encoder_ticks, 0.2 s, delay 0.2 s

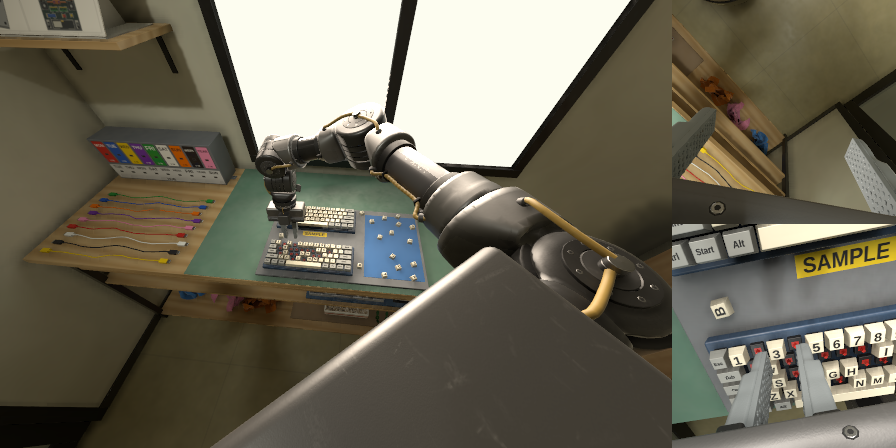R joints 87 14 -112 65 -69 16 -2, 584 -160 854, -14 9 -99, -58 -82 1, 22. L joints -19 137 22 110 -69 39 134, 433 450 1195, 0 0 -100, 0 100 0, 110. Torso joints 765. Head -33 50. Camera 116 -41 1457, 54 -35 -77, -54 -84 0
3039,2202,774,2787,1266,2232,2030,22,1833,3602,2304,3294,1262,2492,3577,110,765,1677,2618

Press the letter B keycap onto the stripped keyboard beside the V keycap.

2988,2013,609,2409,1308,2433,1890,22,1833,3602,2305,3296,1263,2492,3579,110,765,1678,2618
